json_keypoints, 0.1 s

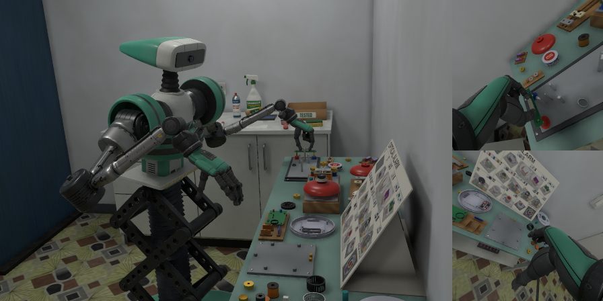R 430 -361 193, 0 0 -100, 100 9 0, 96, tips 15 -12 123, 21 106 124, 4 106 125, -13 107 122, -28 104 102. L 350 561 64, 1 -1 -100, -97 -24 -1, 14, tips 16 -27 124, 16 -67 125, 6 -45 62, -10 -43 56, -22 -42 51. Base. Camera 1020 -1348 648, -47 84 -28, 88 47 -7
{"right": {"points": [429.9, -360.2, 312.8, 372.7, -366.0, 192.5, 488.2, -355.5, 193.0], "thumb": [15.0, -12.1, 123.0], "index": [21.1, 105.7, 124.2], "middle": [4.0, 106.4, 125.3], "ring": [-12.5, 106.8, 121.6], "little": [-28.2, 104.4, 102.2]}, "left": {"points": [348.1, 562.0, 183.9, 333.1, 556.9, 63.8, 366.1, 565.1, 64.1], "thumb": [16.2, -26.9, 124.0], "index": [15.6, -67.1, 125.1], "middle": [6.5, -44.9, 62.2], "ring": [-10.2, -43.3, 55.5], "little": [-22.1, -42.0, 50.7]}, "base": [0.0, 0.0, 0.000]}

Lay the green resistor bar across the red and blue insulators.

{"right": {"points": [430.0, -360.2, 312.8, 372.8, -366.0, 192.5, 488.3, -355.5, 193.0], "thumb": [14.9, -12.0, 123.1], "index": [21.1, 105.6, 124.3], "middle": [3.9, 106.3, 125.3], "ring": [-12.6, 106.7, 121.6], "little": [-28.2, 104.3, 102.2]}, "left": {"points": [348.2, 561.9, 178.4, 339.8, 558.8, 58.3, 359.3, 563.5, 58.5], "thumb": [17.1, -36.9, 121.8], "index": [16.8, -57.3, 122.8], "middle": [6.5, -44.9, 62.1], "ring": [-10.5, -42.7, 55.7], "little": [-21.5, -41.6, 50.7]}, "base": [0.1, 0.0, 0.000]}
